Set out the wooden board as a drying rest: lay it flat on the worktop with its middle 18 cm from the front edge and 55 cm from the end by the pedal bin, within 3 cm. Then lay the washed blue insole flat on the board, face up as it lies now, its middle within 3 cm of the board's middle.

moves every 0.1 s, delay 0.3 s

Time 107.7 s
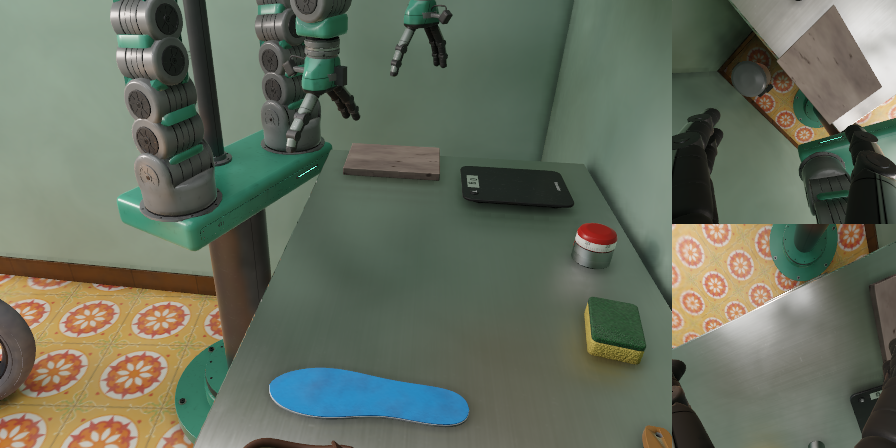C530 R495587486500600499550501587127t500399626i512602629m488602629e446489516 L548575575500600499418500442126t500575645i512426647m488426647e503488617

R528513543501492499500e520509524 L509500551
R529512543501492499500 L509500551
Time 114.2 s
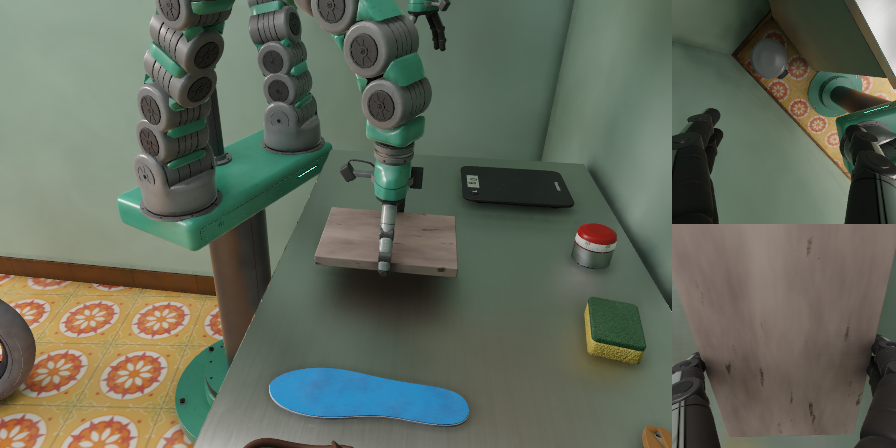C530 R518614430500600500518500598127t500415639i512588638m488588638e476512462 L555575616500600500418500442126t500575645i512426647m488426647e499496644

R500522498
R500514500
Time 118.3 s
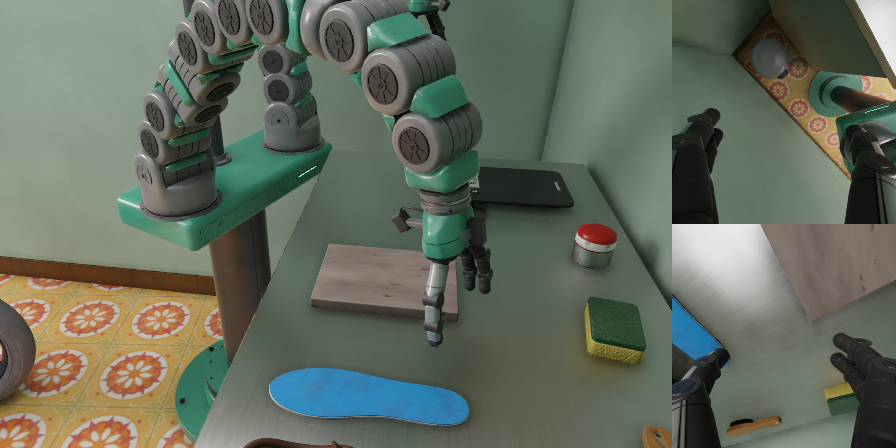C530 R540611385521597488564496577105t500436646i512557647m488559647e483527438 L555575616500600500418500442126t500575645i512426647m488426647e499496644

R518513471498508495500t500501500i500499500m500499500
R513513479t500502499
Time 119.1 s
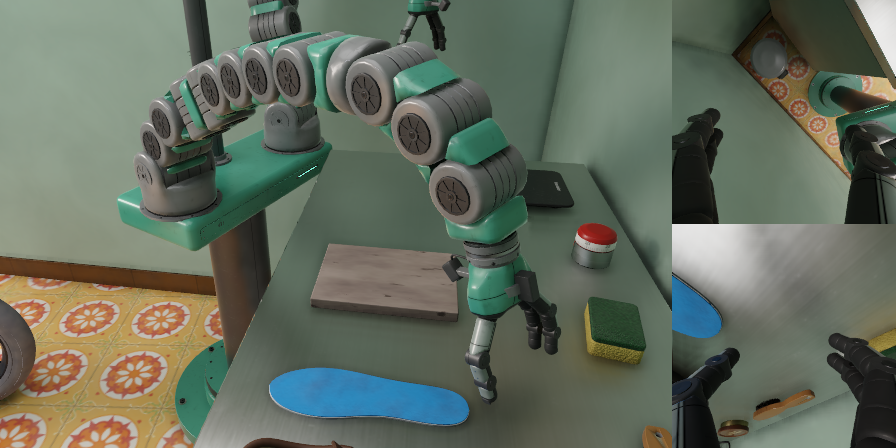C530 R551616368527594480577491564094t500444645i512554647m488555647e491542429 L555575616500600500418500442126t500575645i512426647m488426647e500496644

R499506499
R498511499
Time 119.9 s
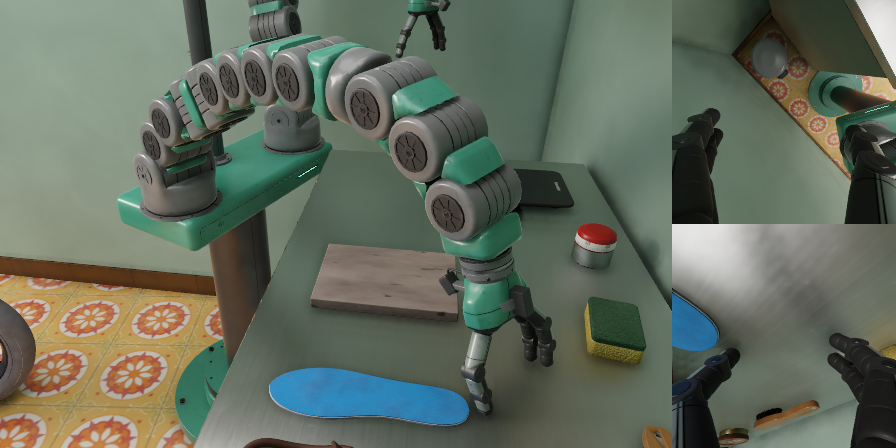C530 R550622367528594479576491564094t500445645i512555647m488555647e490543428 L555575616500600500418500442126t500575645i512426647m488426647e500496644

R469502506t500497501
R463503508t500497500
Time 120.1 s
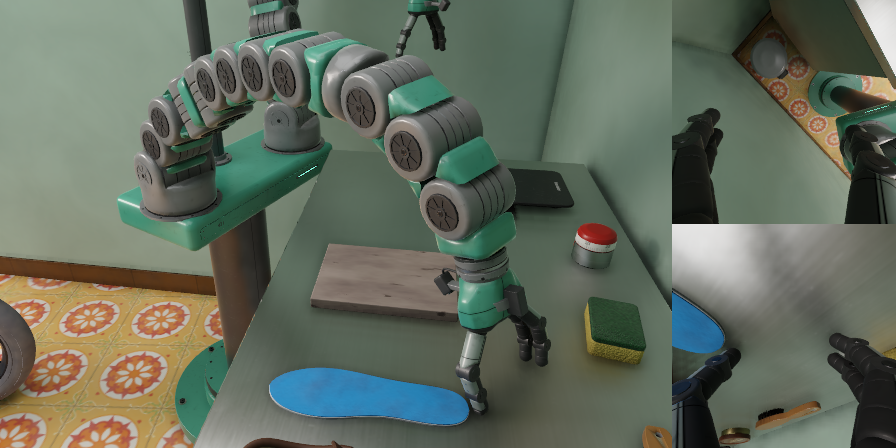C530 R548622368527594479576492564093t500445645i512555647m488555647e489542429 L555575616500600500418500442126t500575645i512426647m488426647e500496644

R460503508t500496500
R461503507
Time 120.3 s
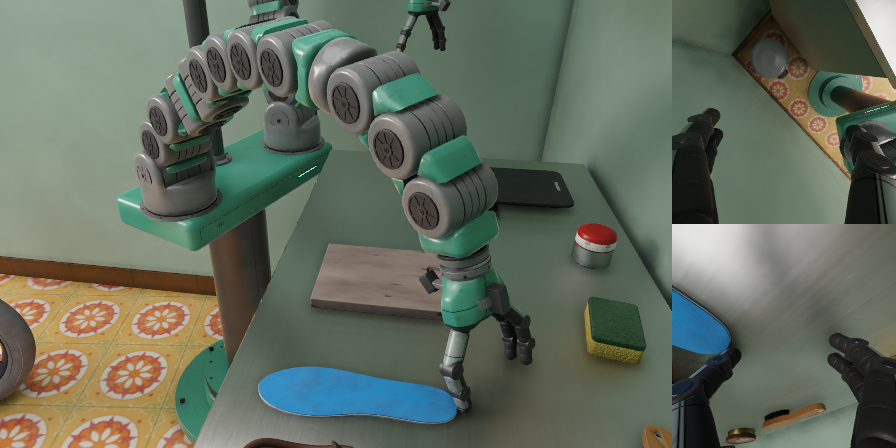C530 R541621369527594479576492564093t500445646i512555647m488555647e483537430 L555575616500600500418500442126t500575645i512426647m488426647e500496644

R461503508
R461503507t500497500
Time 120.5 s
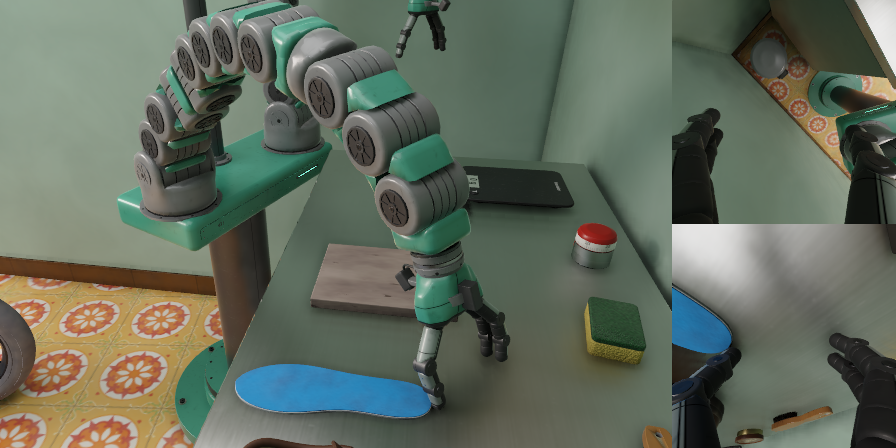C530 R533622370527594479576492564094t500445646i512555647m488555647e476532431 L555575616500600500418500442126t500575645i512426647m488426647e500496644

R466503507
R472503506
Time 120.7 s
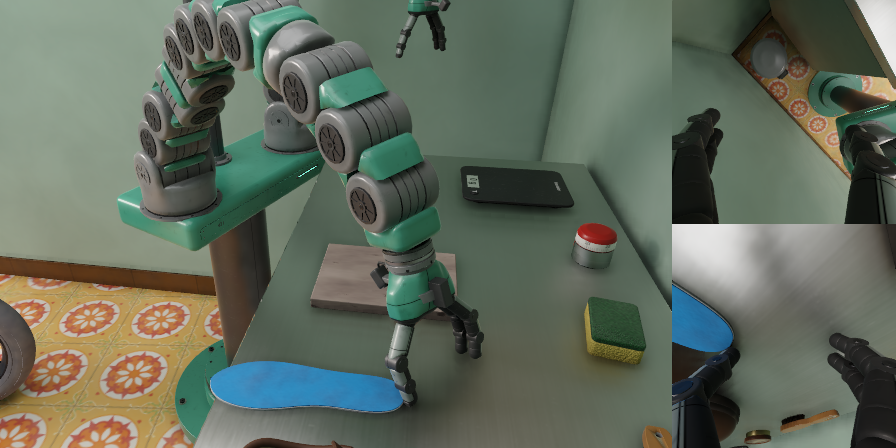C530 R525622372527594478576492564095t500444646i512555647m488555647e470529431 L555575616500600500418500442126t500575645i512426647m488426647e500496644

R480503504
R487503503
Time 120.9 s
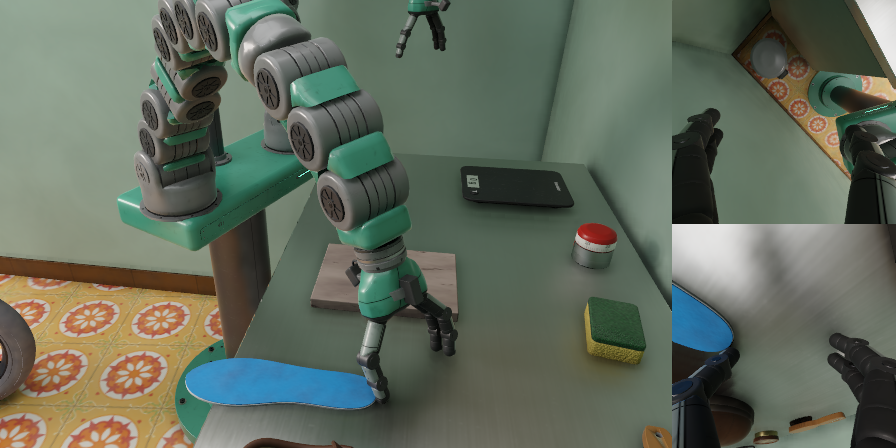C530 R519622373527594479576492564095t500443646i512555647m488555647e467527432 L555575616500600500418500442126t500575645i512426647m488426647e500496644

R493503502
hold
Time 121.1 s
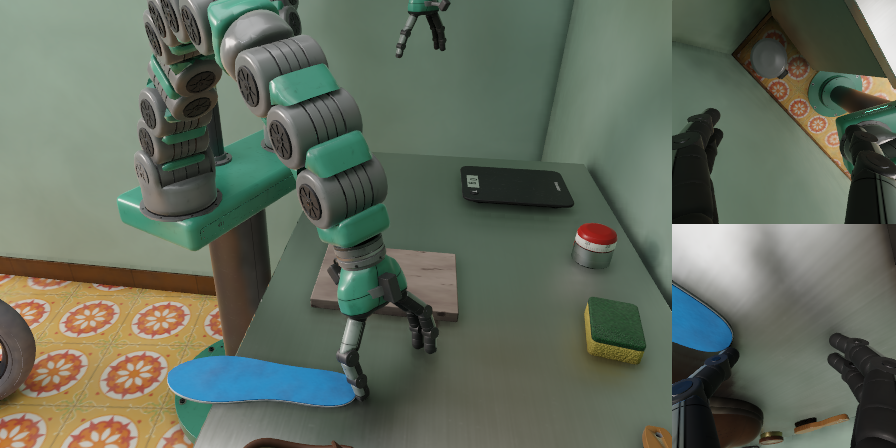C530 R513622374527594479576492564096t500443646i512555647m488555647e460525432 L555575616500600500418500442126t500575645i512426647m488426647e500496644

hold
hold
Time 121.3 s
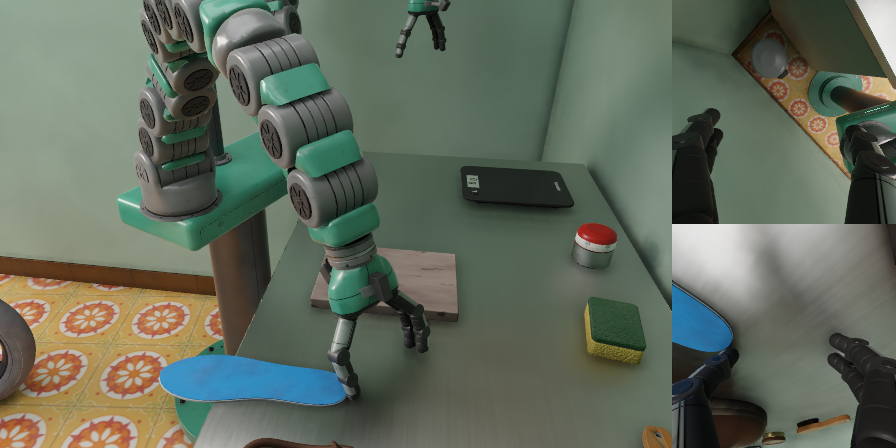C530 R512622374527594479576492564096t500443646i512555647m488555647e459524432 L555575616500600500418500442126t500575645i512426647m488426647e500496644

R503495500
R505487499
R501484499501498501500t500501500
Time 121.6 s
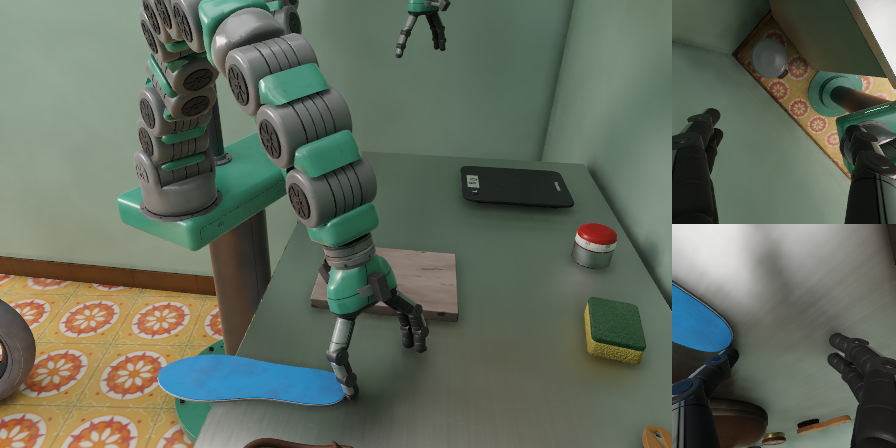C530 R511622374527594479576493564096t500443646i512555647m488555647e459524432 L555575616500600500418500442126t500575645i512426647m488426647e500496644

R492486499501494502500
R477491499502490504500t500502500
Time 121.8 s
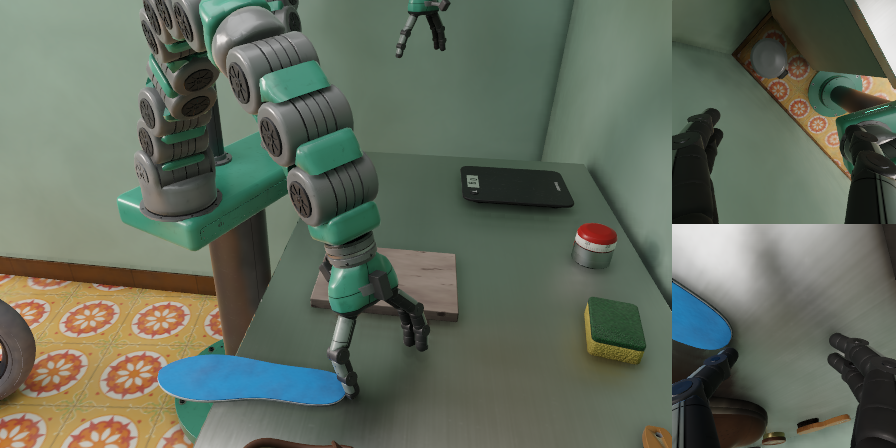C530 R512620374527594479576492564097t500442646i512555647m488555647e459524432 L555575616500600500418500442126t500575645i512426647m488426647e500496644

R465497498502487506500
R459499498502485507500
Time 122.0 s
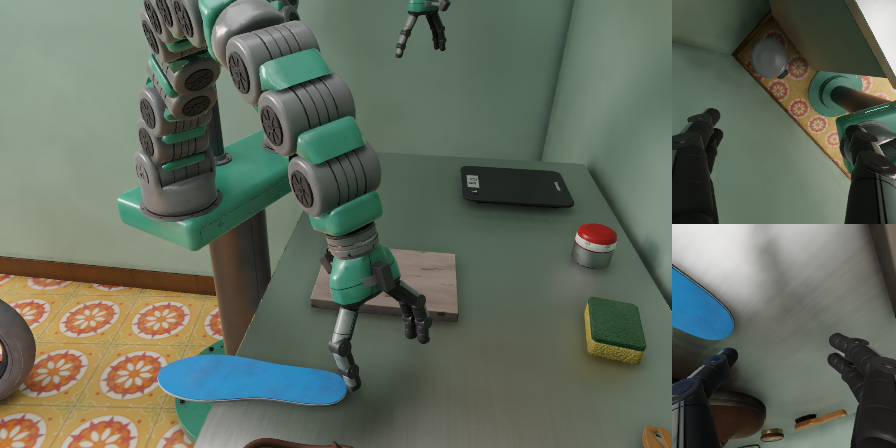C530 R511616374526595481574493567096t500442646i512555647m488555647e458522433 L555575616500600500418500442126t500575645i512426647m488426647e500496644

R457500499502485507500
R457500499502485507500
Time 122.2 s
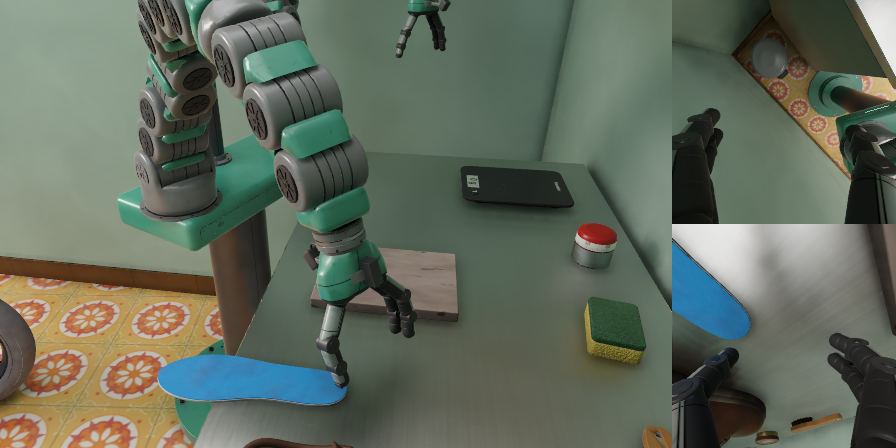C530 R504615374524596485567495574095t500443646i512555647m488555647e454521431 L555575616500600500418500442126t500575645i512426647m488426647e500496644

R458501499502485508500
R457501499502485508500
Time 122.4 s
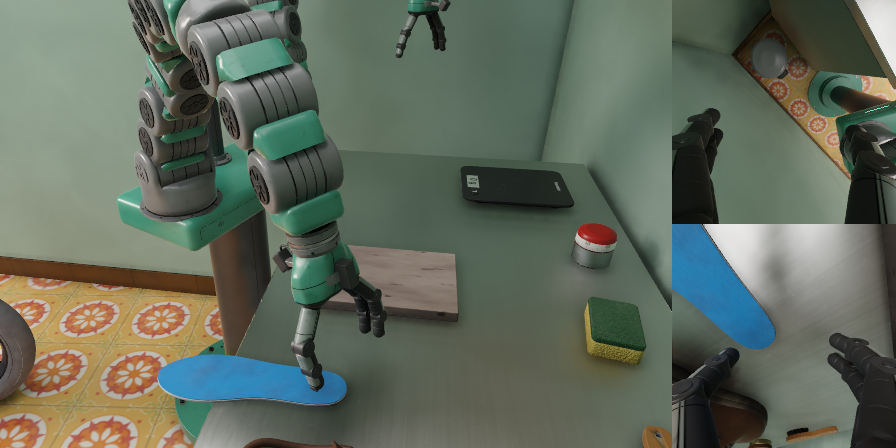C530 R494615374521597489559497581095t500443646i512555647m488555647e448521429 L555575616500600500418500442126t500575645i512426647m488426647e500496644

R457501499502485508500
R458501500503485508500
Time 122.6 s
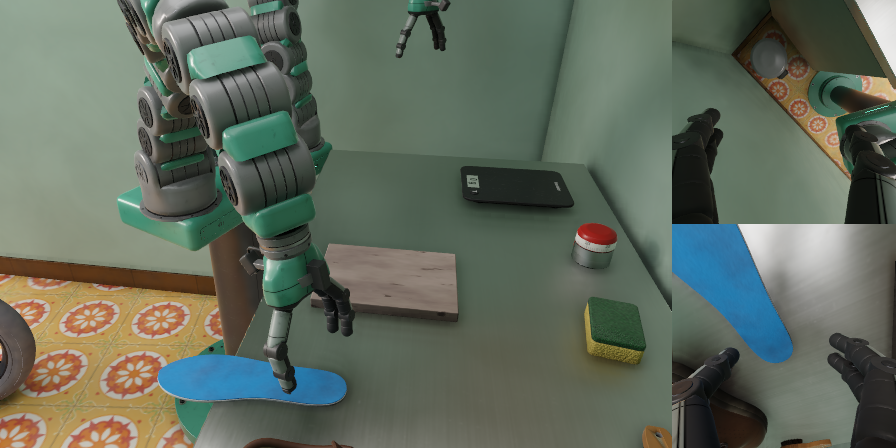C530 R485616373517598492550499587095t500443646i512555647m488555647e444520428 L555575616500600500418500442126t500575645i512426647m488426647e500496644

R458502500503485508500
R460502499502485507500
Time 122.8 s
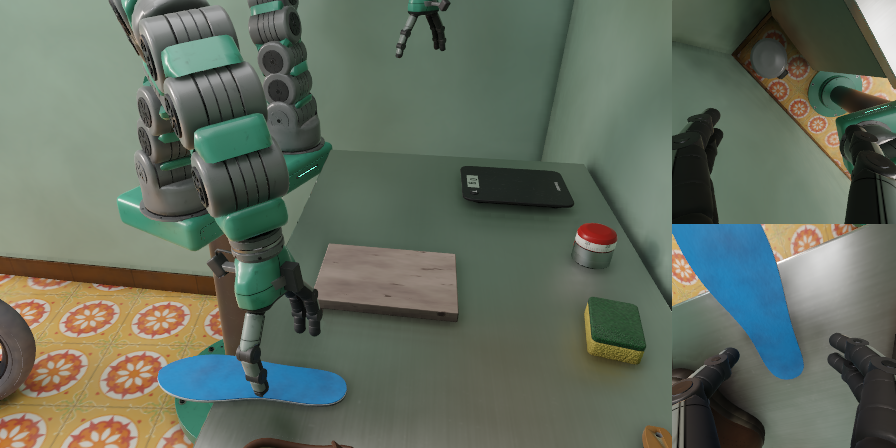C530 R476616373512599494539500592095t500443646i512555647m488555647e439520427 L555575616500600500418500442126t500575645i512426647m488426647e500496644

R463502499502487507500
R474504500502491505500
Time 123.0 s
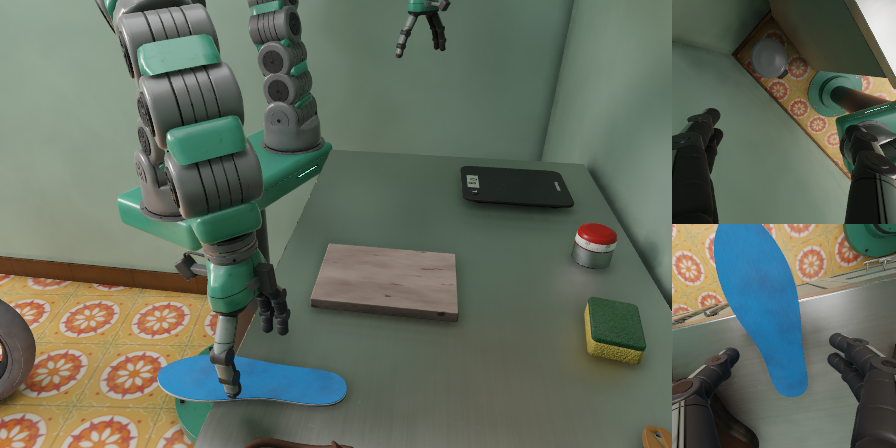C530 R466616373507600497529500596095t500443646i512555647m488555647e436520426 L555575616500600500418500442126t500575645i512426647m488426647e500496644

R486505500501495503500
R494504500
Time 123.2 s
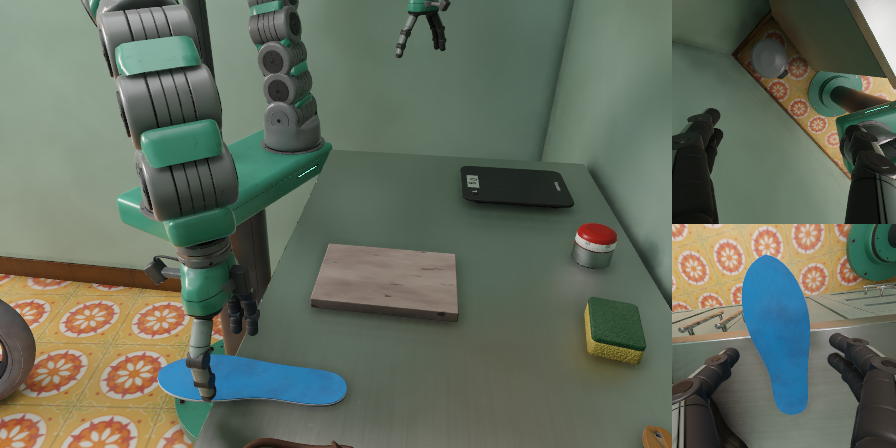C530 R458616373503600499519500598095t500443646i512555647m488555647e432519426 L555575616500600500418500442126t500575645i512426647m488426647e500496644

hold
hold
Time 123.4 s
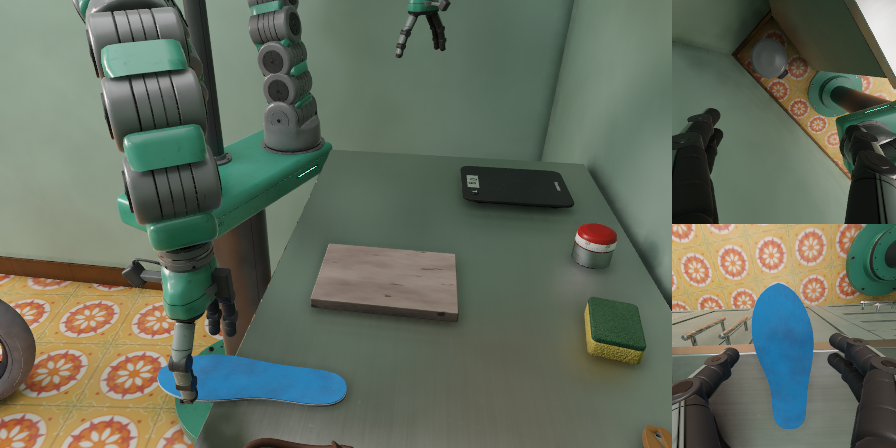C530 R455617373501600500514500599095t500443646i512555647m488555647e431520425 L555575616500600500418500442126t500575645i512426647m488426647e500496644

hold
R501507500
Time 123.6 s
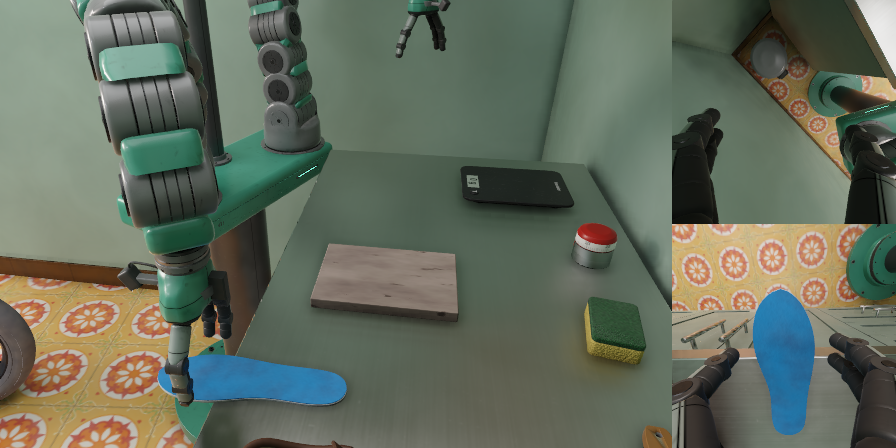C530 R454618373500600500514500599095t500443646i512555647m488555647e431520425 L555575616500600500418500442126t500575645i512426647m488426647e500496644

R501513500
R500516500
R500514500
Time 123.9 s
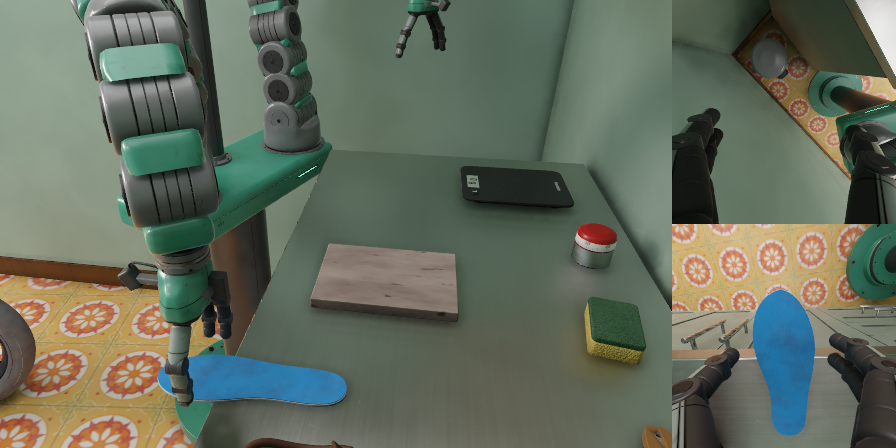C530 R454618373500600500514500599095t500443646i512555647m488555647e431521425 L555575616500600500418500442126t500575645i512426647m488426647e500496644

R500508499
hold
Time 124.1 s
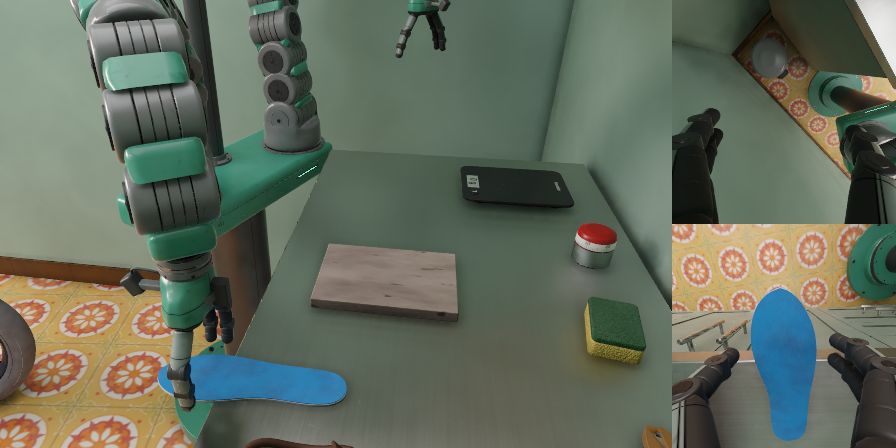C530 R454621373500600500514500599095t500443646i512555647m488555647e432523424 L555575616500600500418500442126t500575645i512426647m488426647e500496644

hold
hold
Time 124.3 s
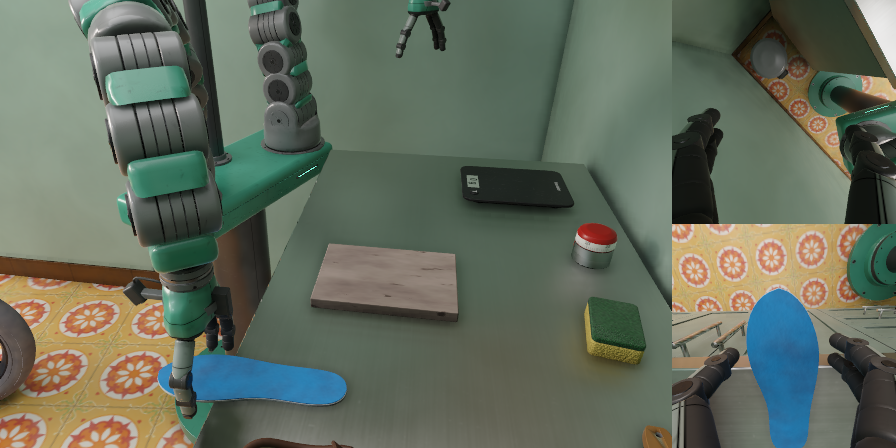C530 R454625373500600501514499599095t500443646i512555647m488555647e432524423 L555575616500600500418500442126t500575645i512426647m488426647e500496644

hold
hold
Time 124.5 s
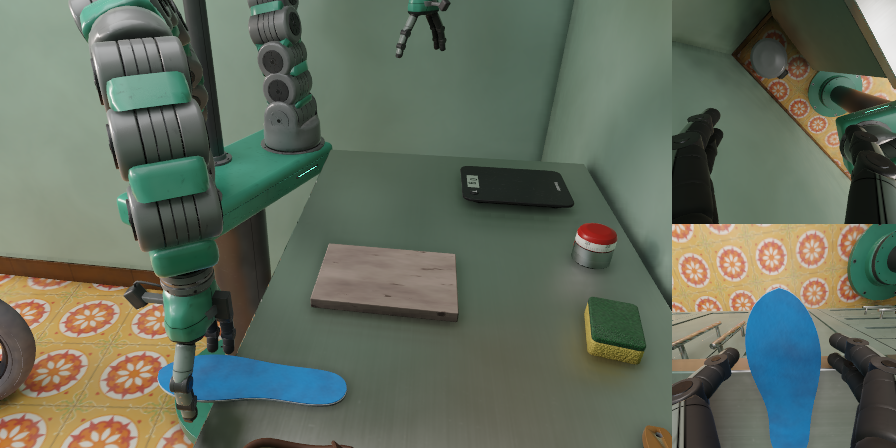C530 R454625373500600500514500599095t500443646i512555647m488555647e432524423 L555575616500600500418500442126t500575645i512426647m488426647e500496644

Rt500505500i500495500m500495500
Rt500511500i500489500m500489500
Rt500511500i500488500m500489500
Rt500508500i500488500m500489500
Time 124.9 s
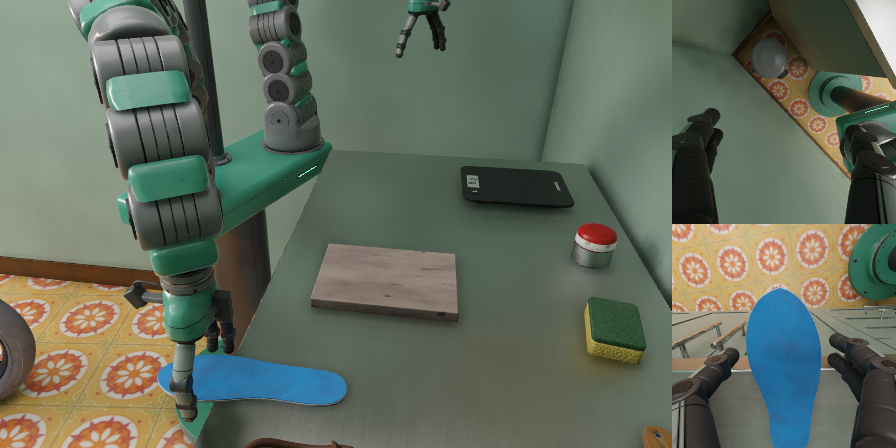C530 R454624373500600500514500599094t500444646i512554647m488554647e432524423 L555575616500600500418500442126t500575645i512426647m488426647e500496644

Rt500505500i500488500m500488500
Rt500494500i500500499m500500499
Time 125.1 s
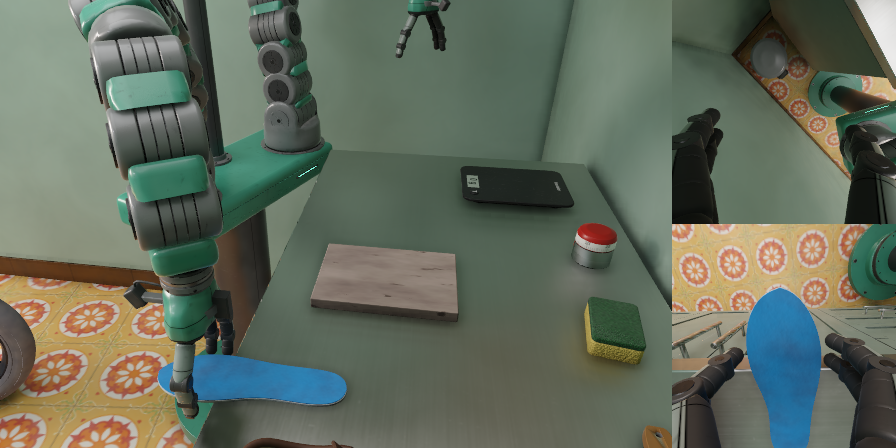C530 R454624373500600500514500599078t500452646i512546647m488547647e432524423 L555575616500600500418500442126t500575645i512426647m488426647e500496644

Rt500501500i500499500m500499500
Rt500508500i500497500m500497500
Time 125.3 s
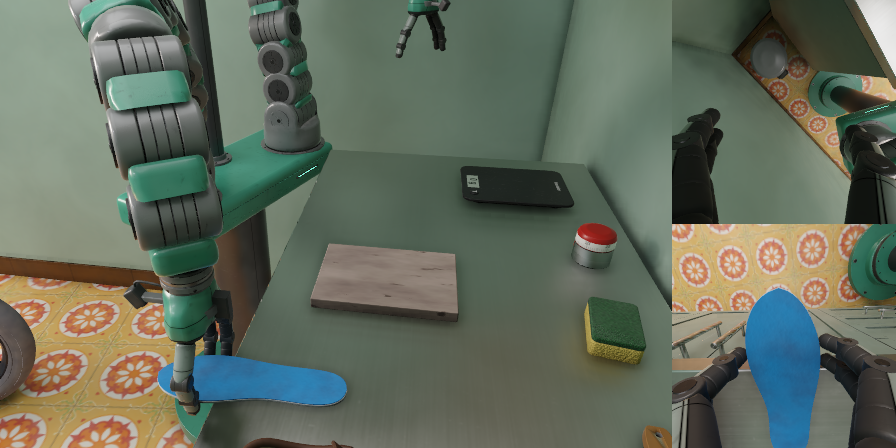C530 R454624373500600500514500599074t500452646i512542647m488544647e432524423 L555575616500600500418500442126t500575645i512426647m488426647e500496644

Rt500514499i500488499m500488499
hold
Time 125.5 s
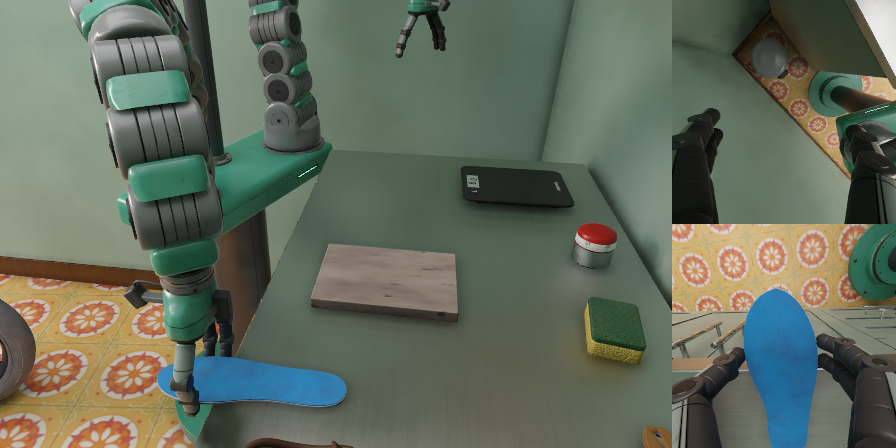C530 R454624373500600500514500599076t500450646i512542646m488544647e432524423 L555575616500600500418500442126t500575645i512426647m488426647e500496644

Rt500512499i500487499m500487499
Ri500489499
